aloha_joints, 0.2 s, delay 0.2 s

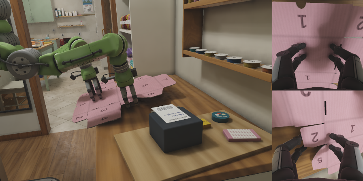R joints 2 29 25 51 161 112 56, 671 -142 888, 21 30 -93, 1 95 31, 68, tips 19 -43 147, 18 41 147, -18 41 147, -18 -41 147. L joints -22 4 25 86 129 129 64, 520 38 859, 22 -1 -97, 0 100 -1, 65, tips 18 41 146, 18 -40 146, -18 -42 147, -18 41 146. Torso joints 716. Base. Camera 580 -942 1193, 14 94 -32, 98 -16 -6
[-0.388, 0.074, 0.438, 1.496, 2.247, 2.259, 1.117, 0.52, 0.018, 0.041, 0.146, 0.018, -0.040, 0.146, -0.018, -0.042, 0.147, -0.018, 0.041, 0.146, 0.035, 0.499, 0.429, 0.886, 2.812, 1.959, 0.979, 0.54, 0.019, -0.043, 0.147, 0.018, 0.041, 0.147, -0.018, 0.041, 0.147, -0.018, -0.041, 0.147, 0.716, 0.000, 0.000, 0.000]

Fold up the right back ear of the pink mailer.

[-0.372, 0.121, 0.412, 1.420, 2.261, 2.271, 1.101, 0.57, 0.019, 0.041, 0.147, 0.018, -0.048, 0.148, -0.018, -0.041, 0.146, -0.018, 0.039, 0.147, -0.022, 0.507, 0.473, 0.898, 2.732, 2.027, 1.005, 0.52, 0.019, -0.040, 0.147, 0.018, 0.041, 0.147, -0.018, 0.041, 0.147, -0.018, -0.041, 0.147, 0.715, 0.000, 0.000, 0.000]
